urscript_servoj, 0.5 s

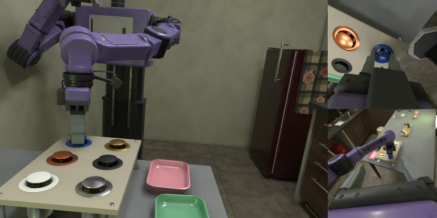R joints 56 8 146 140 -23 146 -23, 401 2 435, 69 52 -50, 60 -80 0, 94. L joints 76 5 109 30 -79 -105 -11, 672 138 94, 0 0 -100, -92 -39 0, 37. Torso joints 778. Camera 1216 423 316, -96 -14 -23, -17 98 8
servoj([0.9822, 0.1403, 2.5560, 2.4361, -0.4017, 2.5560, -0.4052]) # right
rq_move(0) # right
servoj([1.3305, 0.0865, 1.9051, 0.5177, -1.3803, -1.8327, -0.1881]) # left
rq_move(156) # left
set_torso([0.778])

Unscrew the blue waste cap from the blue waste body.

servoj([1.3326, 0.0913, 1.8980, 0.5244, -1.3718, -1.8311, 1.1018]) # left
rq_move(180) # left
